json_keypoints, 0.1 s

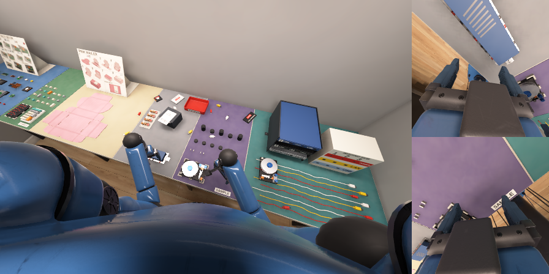R 333 -47 75, 0 1 -100, -73 -68 0, 94. L 356 372 72, 0 0 -100, 48 -88 0, 94. Base. Camera 98 9 821, 52 7 -85, 14 -99 0
{"right": {"points": [332.7, -48.2, 195.5, 374.5, -8.7, 75.7, 290.9, -86.2, 75.3]}, "left": {"points": [356.0, 371.8, 192.0, 383.1, 321.5, 72.1, 328.6, 421.6, 72.0]}, "base": [0.0, 0.0, 0.000]}

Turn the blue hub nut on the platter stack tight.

{"right": {"points": [331.3, -58.5, 195.2, 371.3, -17.2, 75.5, 291.2, -98.3, 75.0]}, "left": {"points": [356.0, 371.9, 191.9, 383.0, 321.6, 72.0, 328.6, 421.8, 71.9]}}
